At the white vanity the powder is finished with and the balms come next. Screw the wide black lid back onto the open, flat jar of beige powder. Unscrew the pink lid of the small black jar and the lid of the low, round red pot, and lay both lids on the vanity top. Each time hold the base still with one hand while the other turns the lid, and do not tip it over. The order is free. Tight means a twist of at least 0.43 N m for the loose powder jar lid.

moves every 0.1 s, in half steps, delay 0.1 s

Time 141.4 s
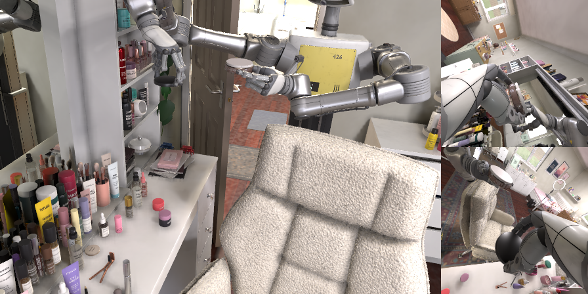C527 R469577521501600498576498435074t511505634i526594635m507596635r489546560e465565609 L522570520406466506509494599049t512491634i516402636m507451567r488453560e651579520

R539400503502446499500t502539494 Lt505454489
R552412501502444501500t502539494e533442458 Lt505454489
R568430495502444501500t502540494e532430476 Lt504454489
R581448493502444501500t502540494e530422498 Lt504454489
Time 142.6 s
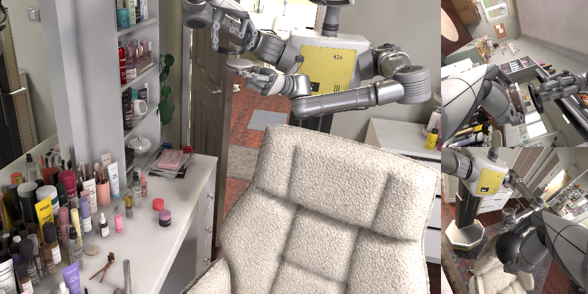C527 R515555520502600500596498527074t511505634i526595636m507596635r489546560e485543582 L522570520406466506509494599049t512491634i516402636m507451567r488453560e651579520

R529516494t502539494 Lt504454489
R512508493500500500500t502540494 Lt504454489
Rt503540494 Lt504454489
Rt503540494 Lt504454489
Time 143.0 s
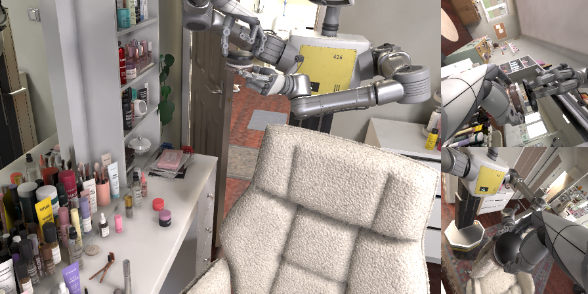C527 R520558520502600500596498528074t511506634i526595636m507596635r489546560e485544581 L522569520406466506509494599049t512491634i516402636m507451567r488453560e651579520

R502500494t503540493i497479498 Lt504454490
Rt503540493 Lt503454490
Rt503540493 Lt503454489
R502498494t502540494 Lt503454489
R502498492t502539494 Lt503454489
R502498492t502539494i498480498 Lt503454490
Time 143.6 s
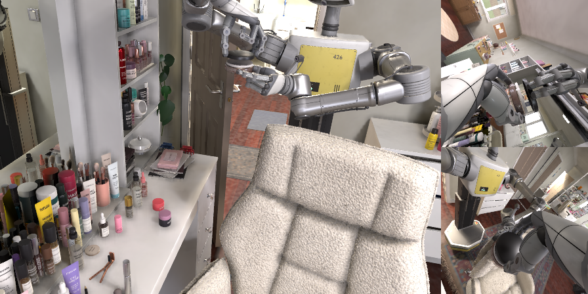C527 R520558520502600500596498528074t511506634i526595636m507596635r489546560e485544581 L522569520406466506509494599049t512491634i516402636m507451567r488453560e651579520

Rt502538494m500482497 Lt503454490
Rt502538494 Lt503454489
R502502494t502537495i498481499 Lt503454489
R502508494t502536495m500483497 Lt503454489
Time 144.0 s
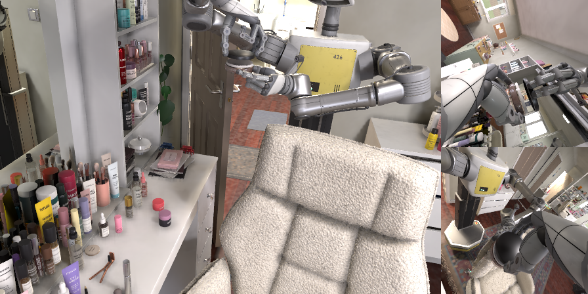C527 R520557520502600500596498528074t511505634i526594635m507596635r489546560e485544580 L522569520406466506509494599049t512491634i516402636m507451567r488453560e651579520

R502516494t502536495i498482499 Lt503454490
R501518496t502535495 Lt503454490
R501518496t502535495 Lt503454489
R502516494t502535495i497482499 Lt503454489
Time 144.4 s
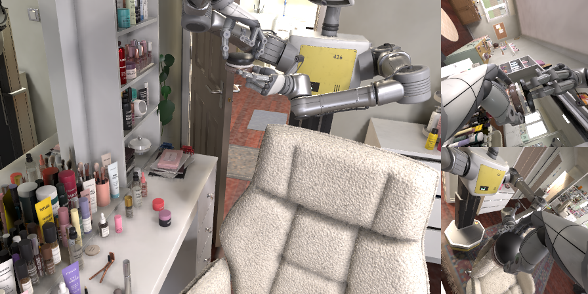C527 R520560520502600500596498528074t511505634i526595635m507596635r489546560e484545581 L522569520406466506509494599049t512491634i516402636m507451567r488453560e651579520

R502512494t502535496 Lt503454489
R502508494500508500500t502535496 Lt502454489
R502504494500516500500t502536496 Lt502454489
R502502494500532500500t502536495e467484563 Lt503454489
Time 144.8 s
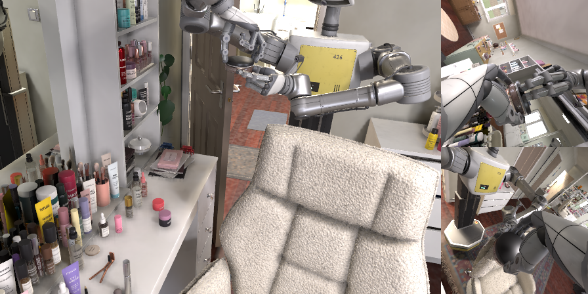C527 R520562520502600500597498526074t511505634i525595635m507596635r489546560e483546582 L522570520406466506509494599049t512492634i516402636m507451567r488453560e651579520

R501500496500546500500t502538495i498481499m500483498 Lt502454489
R501500496500558500500t502539494m500482497 Lt502454489
R501502496498564499500t502539494 Lt502454489
R503502497499568498500t502539494i498480499 Lt502454489
